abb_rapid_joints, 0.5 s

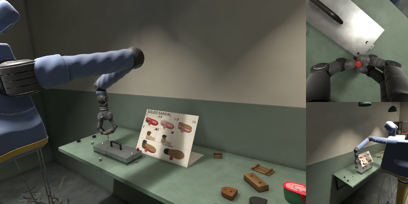R joints 96 14 -114 103 -68 0 60, 688 44 103, 1 -2 -100, -47 88 -3, 2, tips 0 -15 159, 15 11 160, -15 10 160. Torso joints 801. Base. Camera -291 -1168 620, 77 61 -20, 60 -79 -8
MoveAbsJ [96.4,13.6,-114.2,102.6,-68.0,0.3,59.6], vmax, fine, tool0;
g_MoveTo 2.4;
Set_thumb [0.0,-14.7,158.6];
Set_index [15.2,10.6,160.4];
Set_middle [-15.2,9.7,160.0];
Set_torso [801.3];
Set_base [0.0,0.0,0.0];

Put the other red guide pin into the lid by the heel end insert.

MoveAbsJ [95.9,13.9,-114.4,103.0,-67.8,0.0,59.7], vmax, fine, tool0;
g_MoveTo 0.2;
Set_thumb [0.0,-12.1,157.5];
Set_index [15.2,6.6,157.4];
Set_middle [-15.2,7.9,159.1];
